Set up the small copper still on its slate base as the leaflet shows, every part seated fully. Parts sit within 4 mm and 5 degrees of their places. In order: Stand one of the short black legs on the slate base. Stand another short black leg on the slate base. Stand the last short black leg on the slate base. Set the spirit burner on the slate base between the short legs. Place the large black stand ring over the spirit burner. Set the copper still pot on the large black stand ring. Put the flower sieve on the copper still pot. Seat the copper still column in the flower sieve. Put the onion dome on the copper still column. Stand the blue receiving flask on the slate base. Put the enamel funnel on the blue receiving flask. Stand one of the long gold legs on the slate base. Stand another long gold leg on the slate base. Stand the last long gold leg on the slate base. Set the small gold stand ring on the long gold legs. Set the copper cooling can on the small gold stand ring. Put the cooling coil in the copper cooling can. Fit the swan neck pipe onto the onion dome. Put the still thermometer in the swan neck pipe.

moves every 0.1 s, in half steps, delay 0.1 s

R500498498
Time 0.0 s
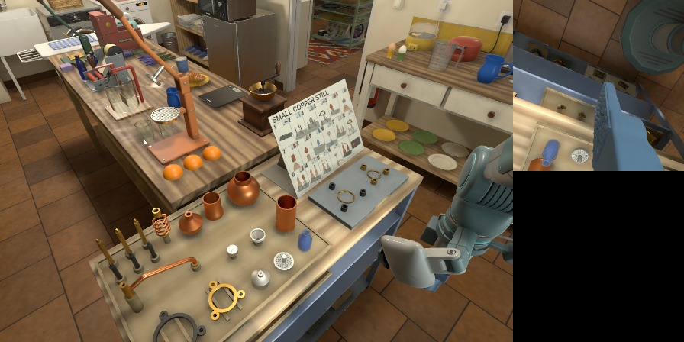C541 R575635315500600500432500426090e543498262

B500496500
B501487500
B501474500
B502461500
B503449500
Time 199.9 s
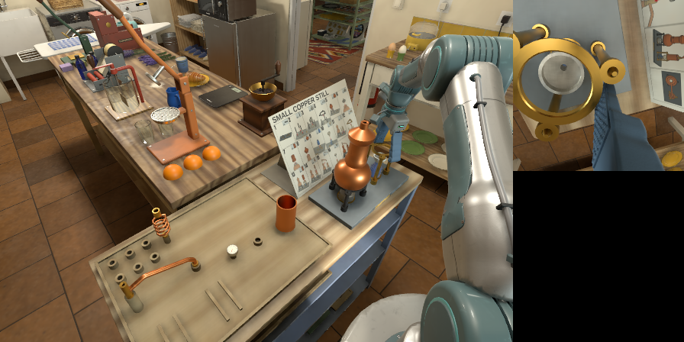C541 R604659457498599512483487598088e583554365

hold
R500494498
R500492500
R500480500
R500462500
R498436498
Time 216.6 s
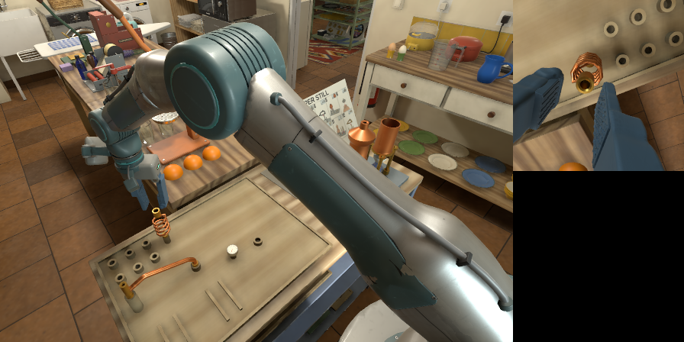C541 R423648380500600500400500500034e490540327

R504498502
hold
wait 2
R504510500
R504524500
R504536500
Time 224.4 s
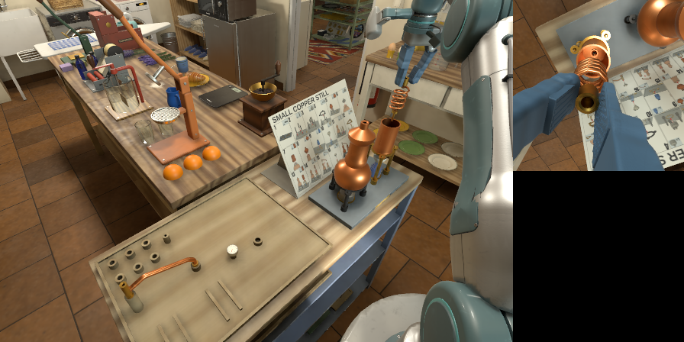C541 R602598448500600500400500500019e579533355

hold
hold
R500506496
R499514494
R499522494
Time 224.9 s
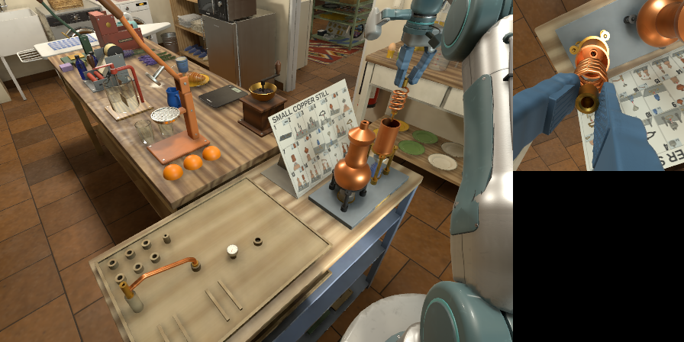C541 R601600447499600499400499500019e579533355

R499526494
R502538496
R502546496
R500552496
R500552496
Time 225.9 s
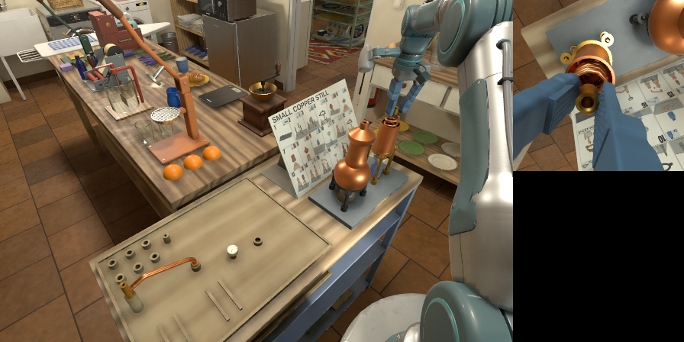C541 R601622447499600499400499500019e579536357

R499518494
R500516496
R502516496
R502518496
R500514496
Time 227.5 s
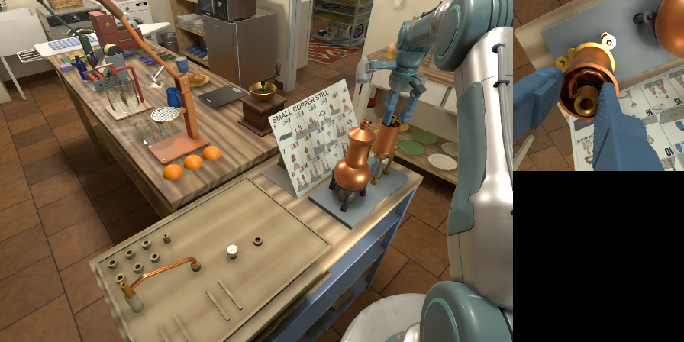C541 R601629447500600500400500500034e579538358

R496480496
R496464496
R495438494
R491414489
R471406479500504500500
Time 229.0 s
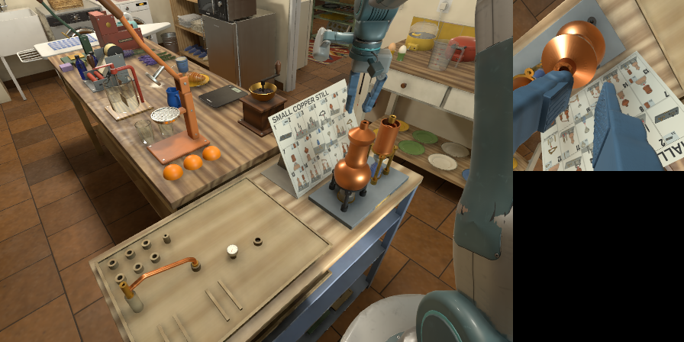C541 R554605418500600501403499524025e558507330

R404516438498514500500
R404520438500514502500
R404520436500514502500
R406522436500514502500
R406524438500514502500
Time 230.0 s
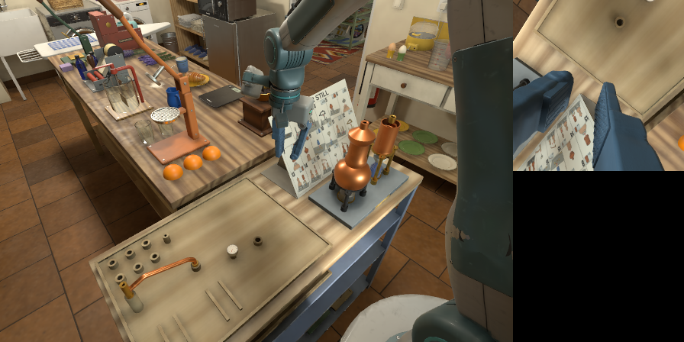C541 R505619388499600501412499547025e540501317

R409532440500514502500
R409534440500514502500
R409536440500514502500
R409536440500512502500
R409538440500512502500
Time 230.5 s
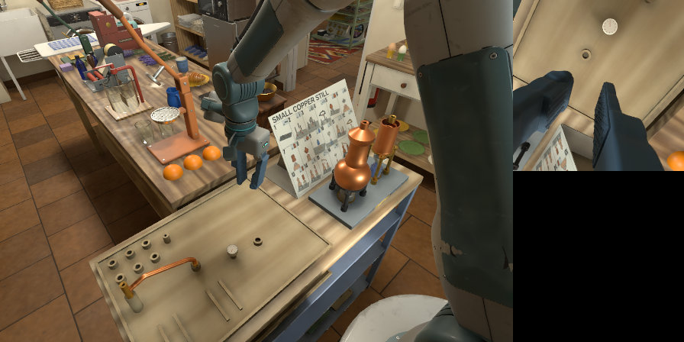C541 R484628375499600502418498557025e529503315

R409538442500514502500
R411538442498514502500
R411540444498512502500
R411542444500512502500
R411544444500514502500
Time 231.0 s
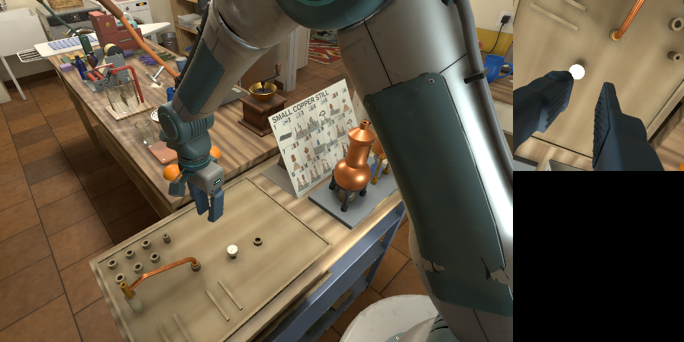C541 R461639361499600502425498566025e514510313

R411544444500514502500
R415546445500512502500
R418548447500512502500
R424548450500510502500
R435546459500510502500
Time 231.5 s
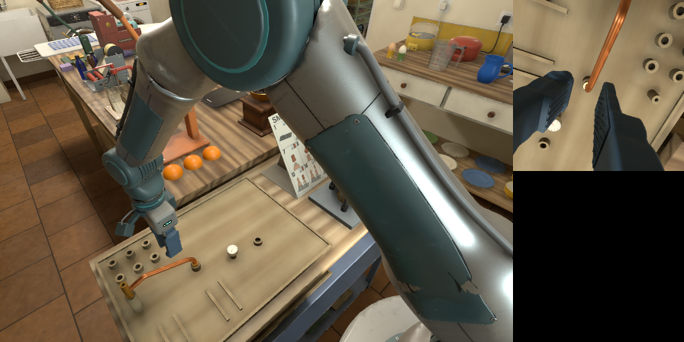C541 R439651347500600502433498574025e497520310

R454538471
R474530481500504504500
R489518491
R498506496
hold
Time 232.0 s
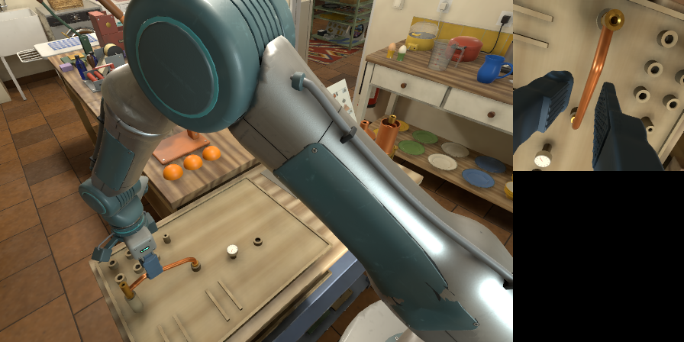C541 R431659343498600503435497576025e491525309

hold
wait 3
R506498503
hold
hold
hold
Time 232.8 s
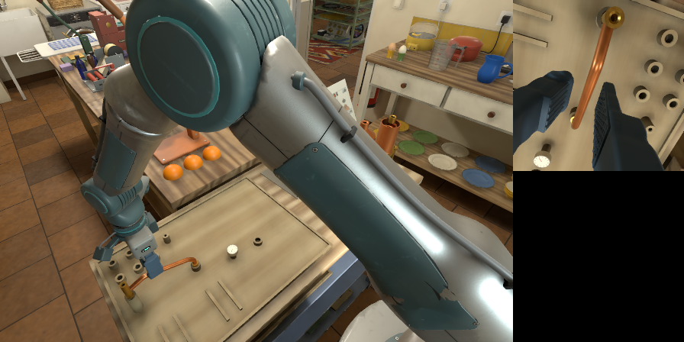C541 R432659343498600503435497576025e491525310

R502512502
R502526502
R502538502
R500538500500500500500
R502534500
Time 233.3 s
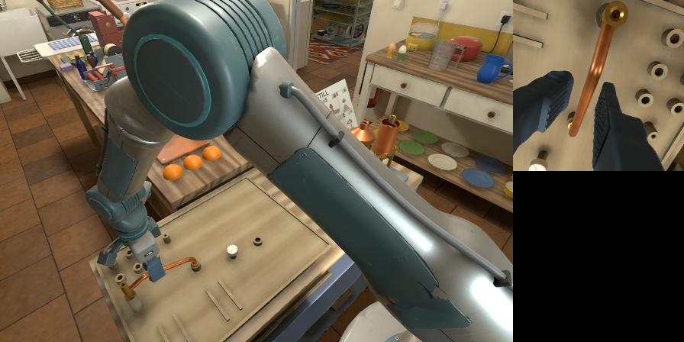C541 R432666344498600503435497576025e488530311

R502524498
R506510497
R506502495
R506496497
hold
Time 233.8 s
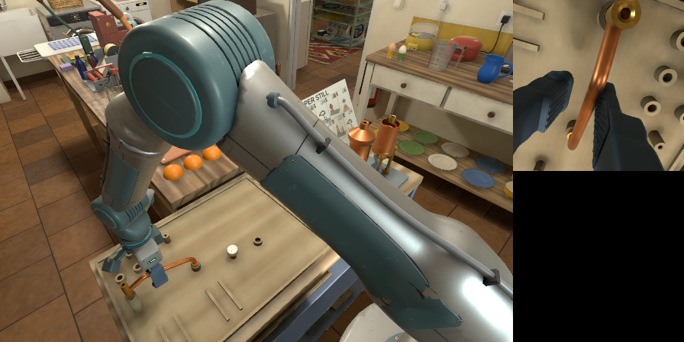C541 R432669343498600503435497576025e487531312

hold
R502498500500500500475
hold
hold
hold
hold
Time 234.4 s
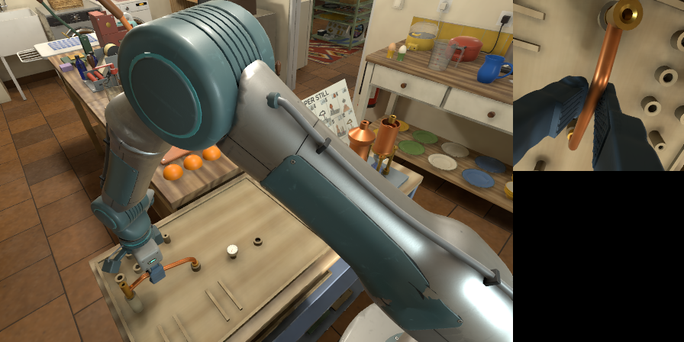C541 R432669343498600503435497576011e487531312

hold
R504496500
R504488500
R504478500
R502466500
R502460500500500500500
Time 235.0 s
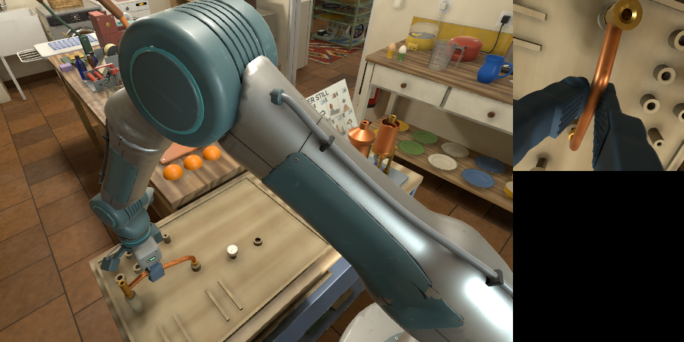C541 R432666343498600503435497576011e488529311

R502462500
R502470500
R502484500
hold
hold
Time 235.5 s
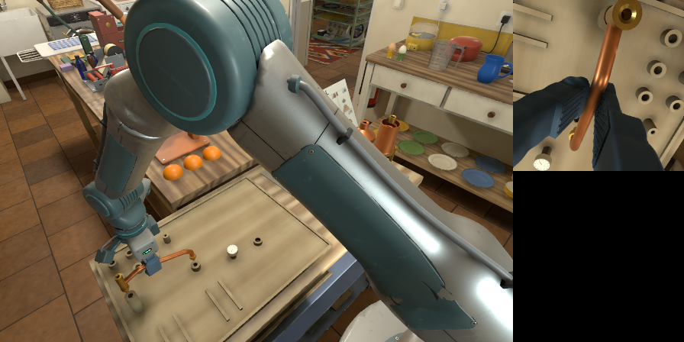C541 R432661343498600503436497576011e490526310

hold
R517486510
R535474522
R555460540
R572456552
R581452561
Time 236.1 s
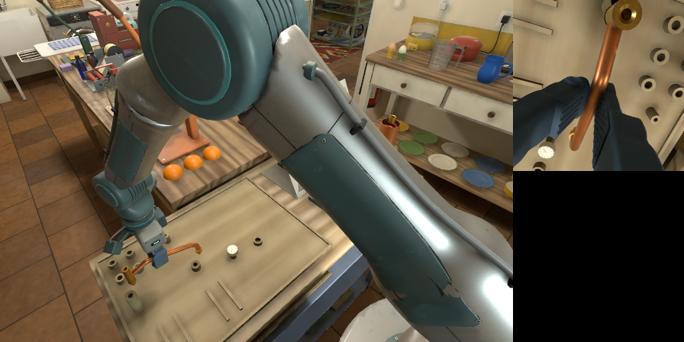C541 R439655349498600503436497576011e498520313

R584452563
R584452565
R584452567
R584454567
R584454567
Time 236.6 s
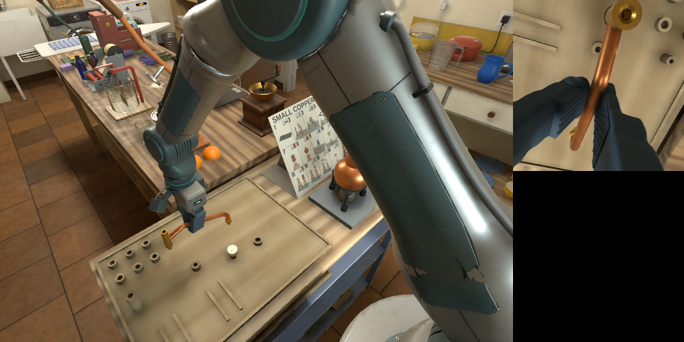C541 R462643367498600502436497576011e513512317

R584454567
R582454567
R582456567
R584456567
R584456567
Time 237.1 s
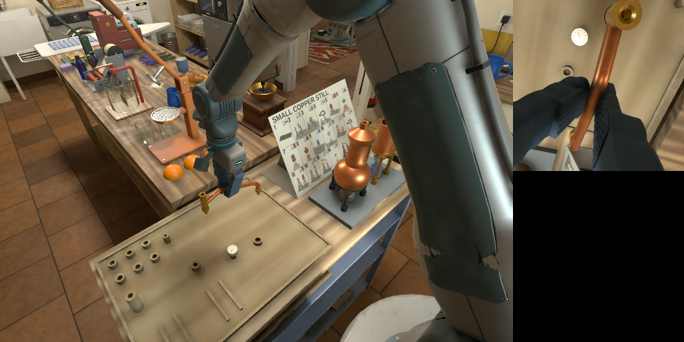C541 R481633383498600502436497576011e527508321

R584456567
R586458565
R586458563
R587458561
R589458558
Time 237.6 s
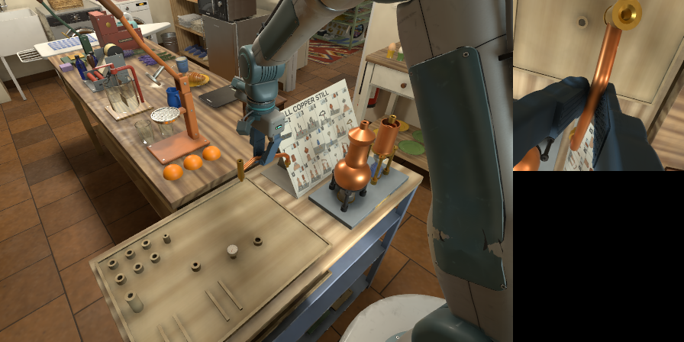C541 R503623400498600502436497576011e538506325

R591458558
R591460556
R593460554
R594462550
R596462546
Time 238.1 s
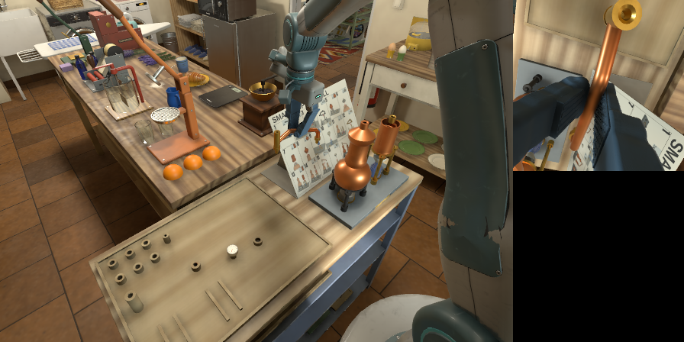C541 R527613415498600502436497576011e548507330

R597462543
R601464541
R603466539502502500500
R604470532
R606470528
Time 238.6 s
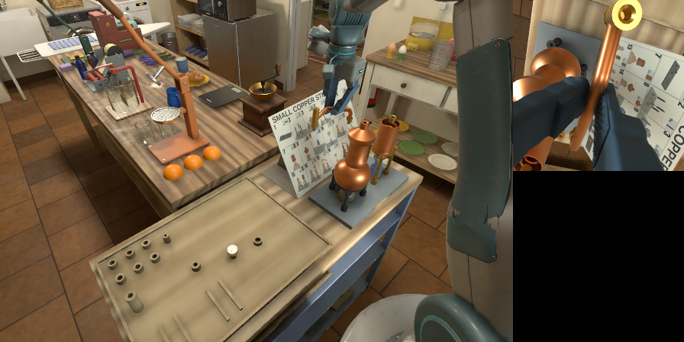C541 R552605426498600502436497577011e558510335

R607476524500500498500
R607482520
R596492513
R579502507
R551510502
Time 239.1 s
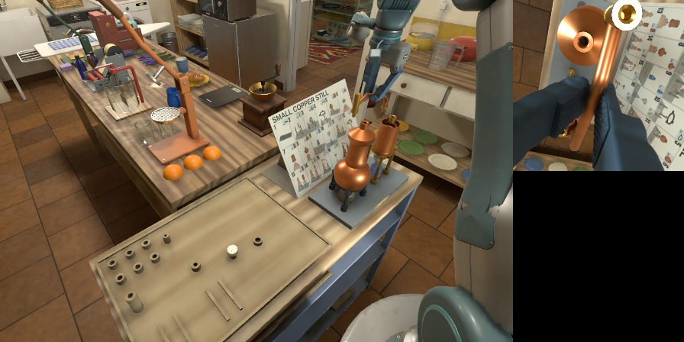C541 R579601432498600502436497577011e568514339

R528516501
R510512499
hold
hold
hold
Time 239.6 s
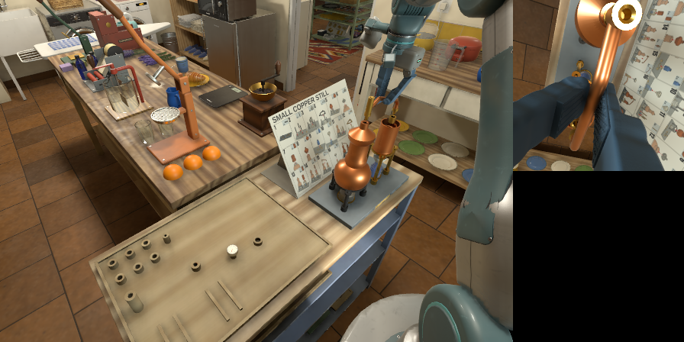C541 R584604433498600502436497577011e570515340

hold
R500496496
R497496492
hold
hold
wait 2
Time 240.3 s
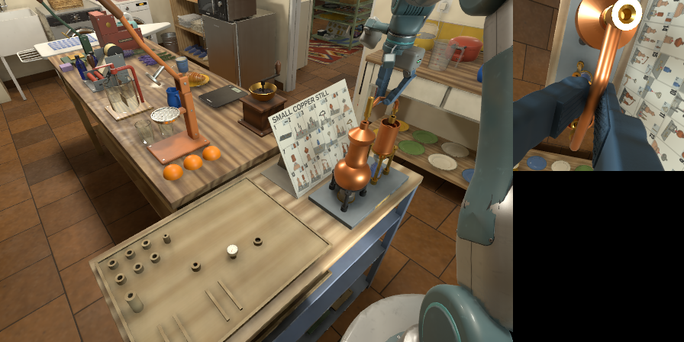C541 R584604432498600502436497577011e570515340

R500504496
R500510496
R500514496
R500514496
R500516496
R500514496
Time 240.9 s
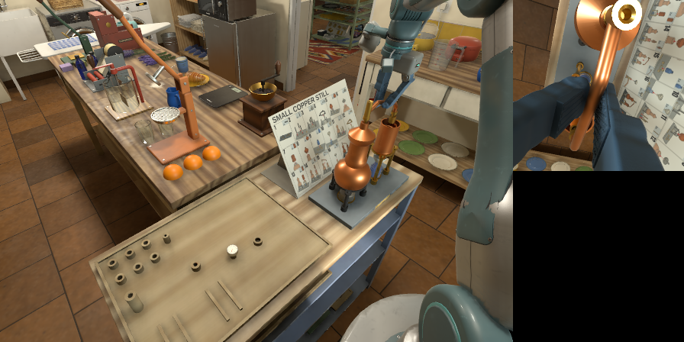C541 R584608432498600502436497577011e570515341

R500508496
hold
hold
hold
R500500496500500500514
hold
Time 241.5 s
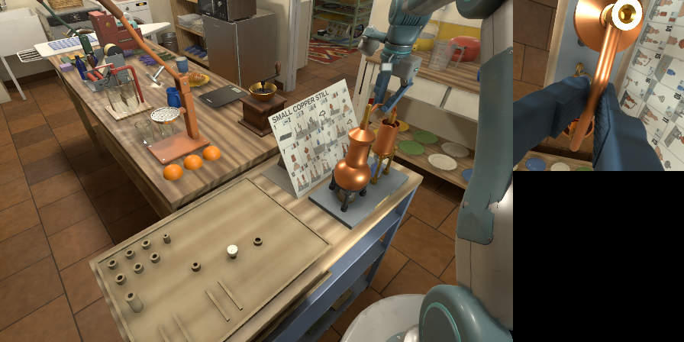C541 R583609432498600502436497577011e570516341

hold
hold
hold
hold
R500494498
R498492500
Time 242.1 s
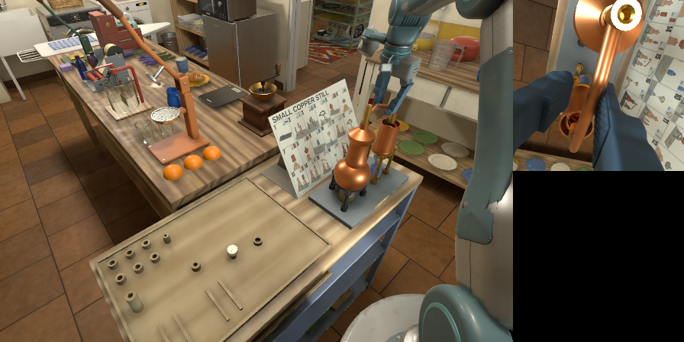C541 R583609432498600502436497577025e570516341

R498482500
R498464498
R495440494
R489418489500498500500
R467416478500494500500
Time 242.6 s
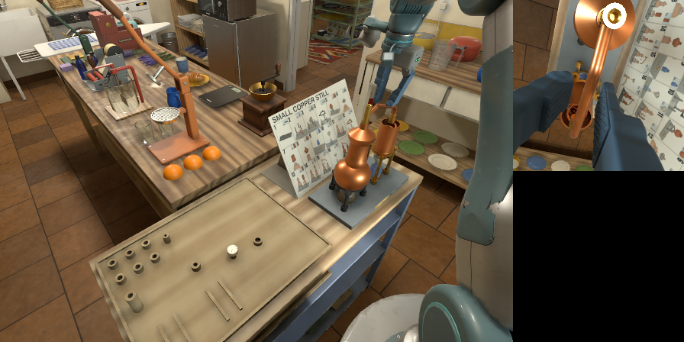C541 R582599432498600502436497577025e569513338

R441436460500488500500
R418464447500486498520
R407490440500484498500
R404510438498482500500
R407522440498482500500
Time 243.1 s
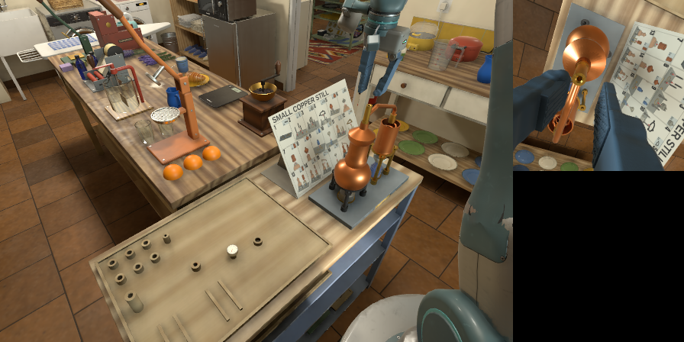C541 R562591420499600502427498568044e560504326

R409530442498482500500
R409536442498484500500
R411542442498484502500
R411544442498484502500
R413548443500484500500
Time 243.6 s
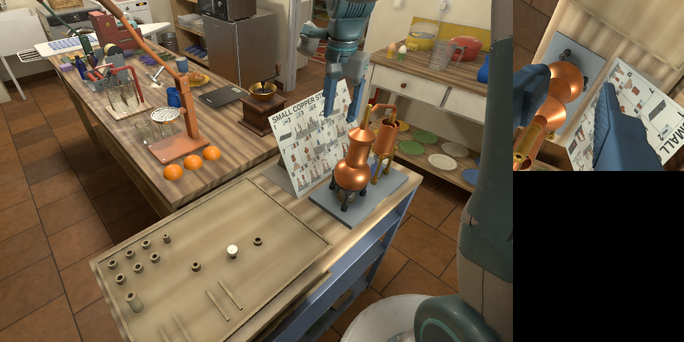C541 R539602406499600501417499556045e552500319

R415550445500484500500
R415552445498484502500
R417554445498486502500
R418558447500486500500
R419560447500486500500
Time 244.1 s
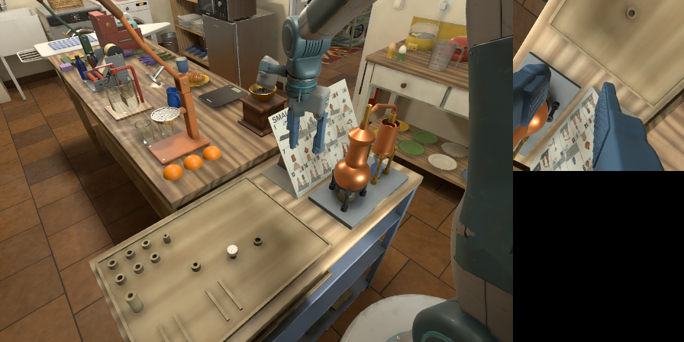C541 R517616393500600501411500545045e544500317

R420562449500484500500
R424566450498486502500
R424568450498486502500
R426570452500486502500
R426572452500486500500
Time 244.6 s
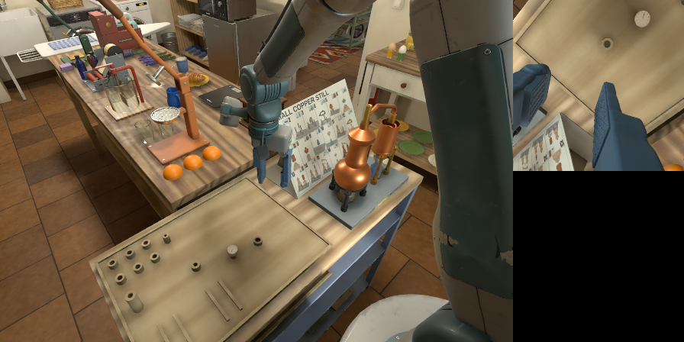C541 R497634382500600500405500533045e532505320

R430576454500488500500
R433578457500488502500
R437582459500488502500
R441586462500490502500
R448590466500490502500
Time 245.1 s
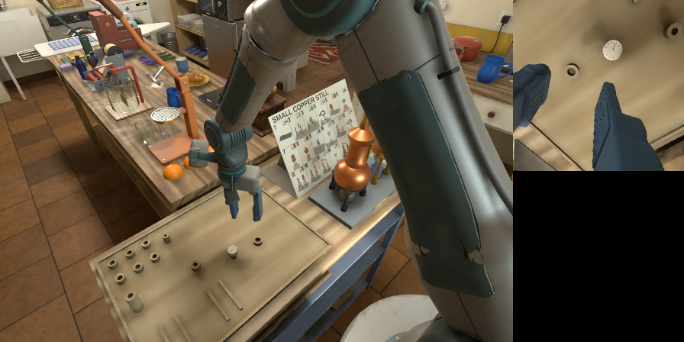C541 R480655371501600500403501522045e516515325

R459586472500492502500
R471578479
R485562488500498502500
R493546493
R498526498
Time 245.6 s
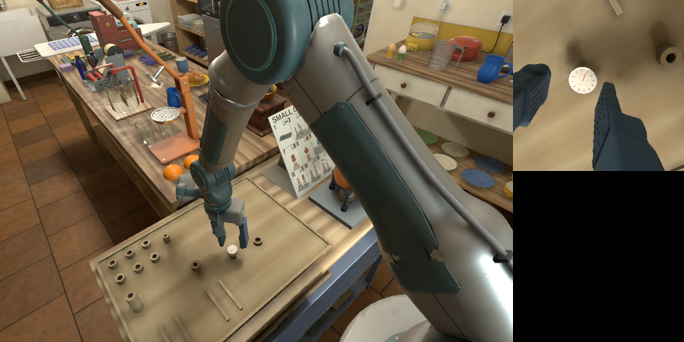C541 R473674367500600500402500518045e505527331

hold
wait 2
R502498498
hold
R502500500
hold
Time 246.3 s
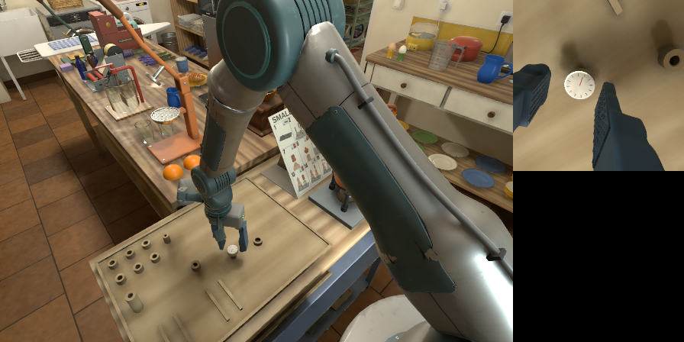C541 R473675367500600500402500518045e505528332

hold
hold
R504512498
R504528498
R504540500
R500542500
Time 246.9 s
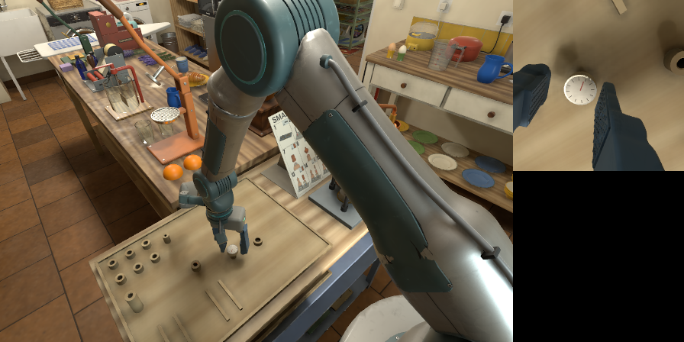C541 R473681367500600500402500518045e503532334

R502536498
R502526498
R504510500
R506502497
hold
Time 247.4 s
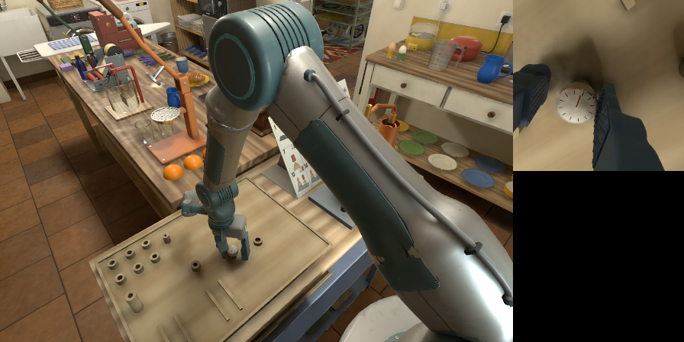C541 R474687367500600500402500518045e501536336

hold
hold
R502498500500500500460
R502498498500500500460
R502498498500500500460
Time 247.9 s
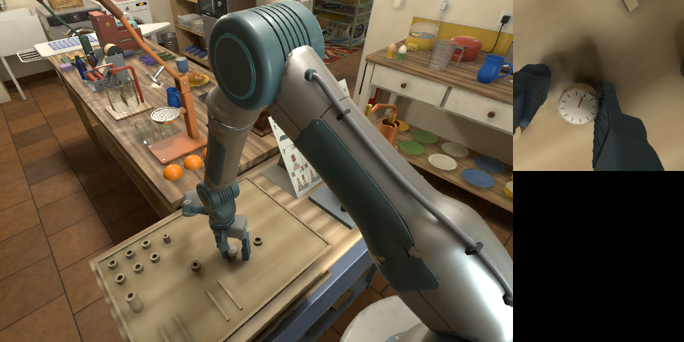C541 R474687367500600500402500518031e501536336

R500496498500498500460
hold
R502498500500500500500
R502492500
R502484498
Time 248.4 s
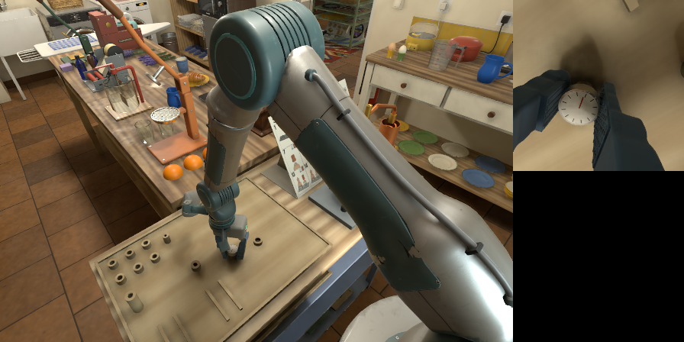C541 R474686367500600499402500518028e502536336

R500472498
R500464498
R500462498
R502468498
R502478498
